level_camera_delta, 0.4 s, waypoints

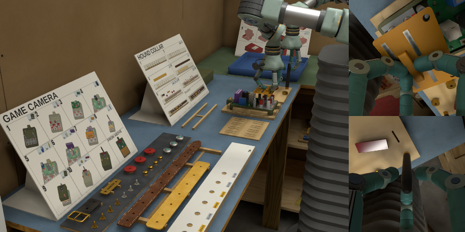R 522 546 1898, 0 100 0, 99 0 10, 26, tips 0 -21 146, 18 10 147, -19 10 146. L 382 566 1633, 2 100 -2, -91 3 42, 7, tips 0 19 132, 4 -5 132, -8 -5 131. Base. Camera 663, 0 38 92, 100 0 0

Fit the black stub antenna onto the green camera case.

R501512500500500500501t500500500i500500500m500500500 L499502501500500500493t500491496i491508492m508506493 B500500500
